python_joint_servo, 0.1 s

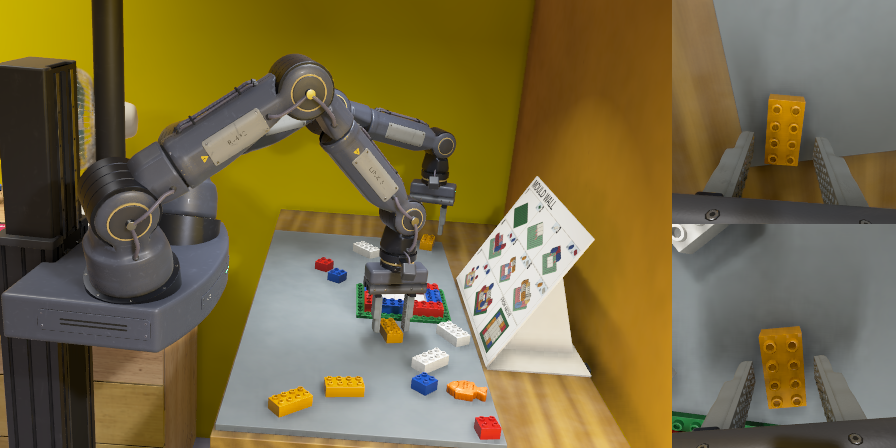R joints -33 67 -17 80 -4 43 101, 509 15 35, 0 0 -100, -95 -30 0, 48. L joints 33 68 8 27 -25 75 -126, 595 545 61, 0 0 -100, -99 16 0, 48. Torso joints 548. Base. Camera 475 -1299 666, -6 95 -32, 99 9 7
right.servo_j([-0.579, 1.161, -0.290, 1.398, -0.075, 0.754, 1.760])
right.gripper.move(0.048)
left.servo_j([0.583, 1.185, 0.141, 0.472, -0.443, 1.316, -2.194])
left.gripper.move(0.048)
torso.move(0.548)
base.move(0.000, 0.000, 0.000)

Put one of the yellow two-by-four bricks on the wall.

right.servo_j([-0.577, 1.163, -0.290, 1.402, -0.075, 0.748, 1.760])
right.gripper.move(0.018)
